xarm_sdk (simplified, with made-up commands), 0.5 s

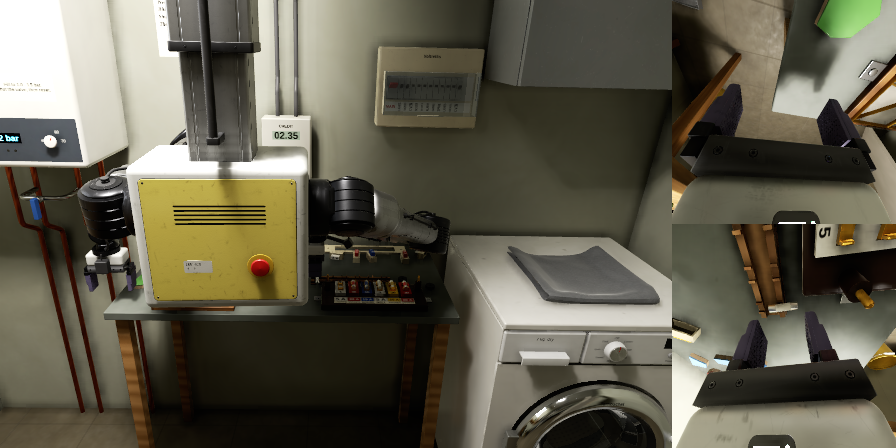R 407 -173 61, 8 0 -100, -100 -1 -8, 49. L 327 394 55, 0 0 -100, 0 -100 0, 94. Base. Camera -829 -147 698, 93 -7 -37, -6 -100 2
right.set_servo_cartesian([406.7, -172.7, 60.6, -175.2, -0.1, -89.2])
right.set_gripper_position(441)
left.set_servo_cartesian([326.7, 394.4, 54.7, -180.0, 0.0, -0.1])
left.set_gripper_position(850)
base.move(0.0, 0.0, 0.0)

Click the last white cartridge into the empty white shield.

right.set_servo_cartesian([408.5, -173.2, 37.8, -175.2, -0.1, -89.2])
